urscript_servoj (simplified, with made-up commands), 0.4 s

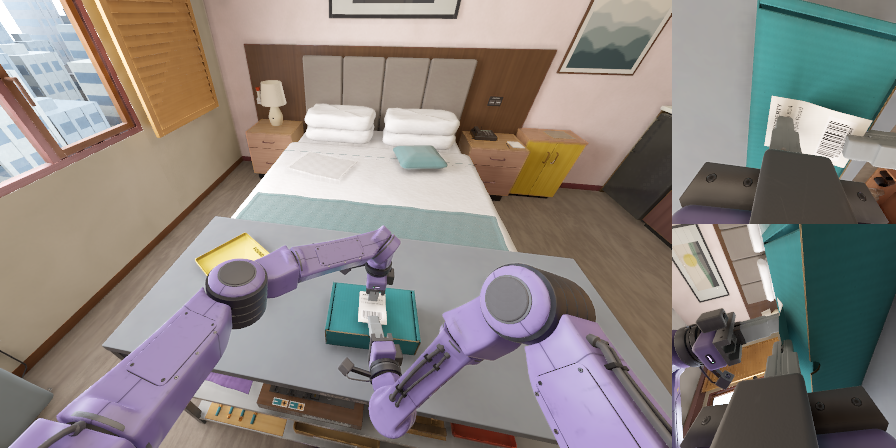R joints 101 -8 26 111 -29 107 34, 500 -20 921, 95 22 -21, -21 -2 -98, 1. L joints 81 1 82 50 61 93 116, 586 -13 912, 0 0 -100, -100 -5 0, 0. Torso joints 827. Base. Camera 134 15 1553, 76 14 -64, 18 -98 0
right: servoj([1.7608, -0.1368, 0.4552, 1.9353, -0.5118, 1.8654, 0.5934])
right: rq_move(251)
left: servoj([1.4133, 0.0132, 1.4261, 0.8797, 1.0582, 1.6244, 2.0179])
left: rq_move(255)
set_torso([0.827])
set_base([0.000, 0.000, 0.0000])

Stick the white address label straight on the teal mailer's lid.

right: servoj([1.7630, -0.1367, 0.4543, 1.9398, -0.5130, 1.8686, 0.5932])
right: rq_move(217)
left: servoj([1.4118, 0.0111, 1.4254, 0.8752, 1.0585, 1.6241, 2.0160])
set_base([0.000, 0.000, -0.0005])
